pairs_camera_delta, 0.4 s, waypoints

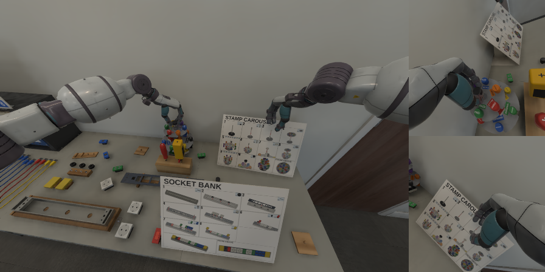R 317 -55 613, 0 75 66, -8 -66 75, 35, tips 21 30 153, 34 86 155, 9 86 155. L -168 -81 757, 0 74 67, -87 34 -36, 19, tips 24 -38 153, 34 -78 155, 8 -75 154. Base. Head 0 42. Camera 1458, 0 -74 -67

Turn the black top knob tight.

R: grip=+1 thumb thumb_x=+0 thumb_y=+0 thumb_z=+0 index index_x=+0 index_y=+0 index_z=+0 middle middle_x=+0 middle_y=+0 middle_z=+0 | L: position x=-2 y=+1 z=+0 rotation rx=-0.3 ry=+5.7 rz=+5.5 grip=-15 thumb thumb_x=-8 thumb_y=-18 thumb_z=-6 index index_x=-2 index_y=+12 index_z=-4 middle middle_x=+1 middle_y=+8 middle_z=-3 | base forward=+0 left=+0 turn_left=+0.0
